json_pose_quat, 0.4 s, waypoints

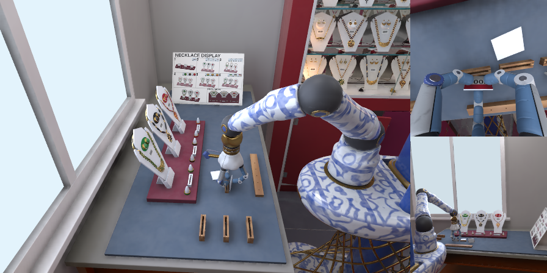R 470 -28 895, 0 0 -100, -65 -76 0, 21, tips 0 -18 132, 16 10 133, -17 9 132. Base. Camera 520 736 1602, 5 -83 -55, -100 -5 -1
{"arm": {"position": [0.470, -0.028, 0.895], "rotation": [0.001, 0.938, -0.345, -0.001], "gripper": 0.021, "thumb": [0.000, -0.018, 0.132], "index": [0.016, 0.010, 0.133], "middle": [-0.017, 0.009, 0.132]}, "base": [0.000, 0.000, 0.000]}

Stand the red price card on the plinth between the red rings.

{"arm": {"gripper": 0.008, "thumb": [0.000, -0.012, 0.133], "index": [0.009, 0.006, 0.133], "middle": [-0.010, 0.006, 0.133]}}
